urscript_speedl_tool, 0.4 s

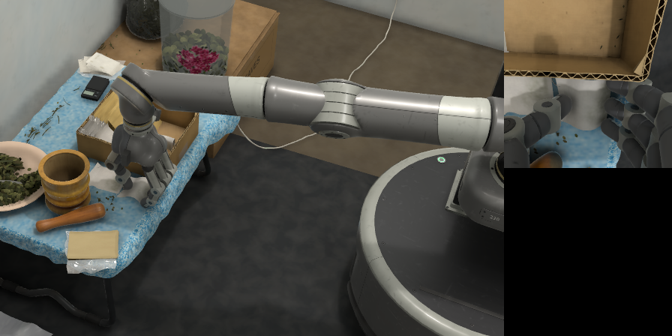R -155 1348 1280, -1 100 0, 93 1 -37, 37, tips 0 -31 176, 30 29 178, 0 29 178, -30 28 178. Camera 1372, 5 71 71, 100 -7 0

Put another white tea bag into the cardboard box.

speedl(in_tool([0.001, 0.000, 0.000, 0.00, 0.00, 0.00]), a=5)
rq_move(233)
set_thumb([0.000, 0.014, -0.004])
set_index([0.000, -0.007, -0.002])
set_middle([0.000, -0.007, -0.002])
set_ring([0.000, -0.010, -0.002])
